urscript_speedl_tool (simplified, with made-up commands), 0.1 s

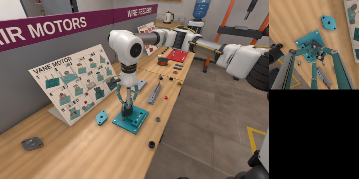R -19 432 431, -2 100 4, -10 -4 99, 0, tips 0 -6 199, 7 4 199, -5 4 200. Base. Camera 1377, 2 61 79, 100 -4 0

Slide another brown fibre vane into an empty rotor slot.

speedl(in_tool([0.000, 0.000, 0.000, 0.00, 0.00, 0.00]), a=5)
rq_move(255)
set_thumb([0.000, -0.013, 0.003])
set_index([0.050, 0.020, 0.010])
set_middle([-0.050, 0.010, 0.010])
set_base([0.000, 0.000, 0.00])
